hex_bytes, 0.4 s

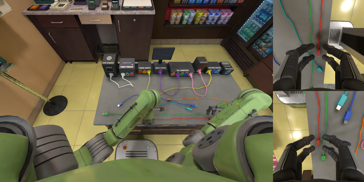R 488 626 197, -4 100 2, -1 -2 100, 20, tips 18 -18 147, 18 18 146, -18 18 146, -18 -18 146. L 60 628 195, 2 100 0, 1 0 -100, 21, tips 18 18 147, 18 -19 146, -18 -19 147, -18 19 147. Base. Head 0 58. Camera 679, 0 85 53, 100 0 0

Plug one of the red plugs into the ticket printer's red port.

8067E58F66609287F0EC48008008018007FD8098008068098008048097EA80297F7FC7FB81CD52800800800800800800800800800800800800800800800800800
